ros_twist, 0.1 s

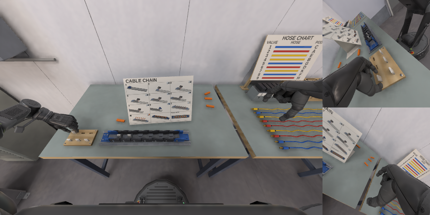R 327 -402 337, 0 0 -100, 100 0 0, 50, tips 15 3 124, 15 91 125, 7 44 74, -10 40 66, -22 39 59. L 404 536 39, 1 0 -100, -2 100 0, 20, tips 15 -23 124, 15 -71 126, 7 -44 74, -10 -40 66, -21 -39 60. Base. Head 0 48. Camera 69 0 625, 67 0 -74, 0 -100 0

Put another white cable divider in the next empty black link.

right_twist: {linear: {x: 0.000, y: 0.000, z: 0.000}, angular: {x: 0.00, y: 0.00, z: 0.00}}
right_gripper: {position: 0.050}
right_thumb: {thumb_x: 0.000, thumb_y: 0.000, thumb_z: 0.000}
right_index: {index_x: 0.000, index_y: 0.000, index_z: 0.000}
right_middle: {middle_x: 0.000, middle_y: 0.000, middle_z: 0.000}
right_ring: {ring_x: 0.000, ring_y: 0.000, ring_z: 0.000}
right_little: {little_x: 0.000, little_y: 0.000, little_z: 0.000}
left_twist: {linear: {x: -0.001, y: 0.002, z: -0.009}, angular: {x: 0.00, y: 0.00, z: 0.00}}
left_gripper: {position: 0.019}
left_thumb: {thumb_x: 0.000, thumb_y: 0.000, thumb_z: 0.000}
left_index: {index_x: 0.000, index_y: 0.000, index_z: 0.000}
left_middle: {middle_x: 0.000, middle_y: 0.000, middle_z: 0.000}
left_ring: {ring_x: 0.000, ring_y: 0.000, ring_z: 0.000}
left_little: {little_x: 0.000, little_y: 0.000, little_z: 0.000}
cmd_vel: {linear: {x: 0.000, y: 0.000}, angular: {z: 0.00}}
head: {pan: 0.00, tilt: 0.00}
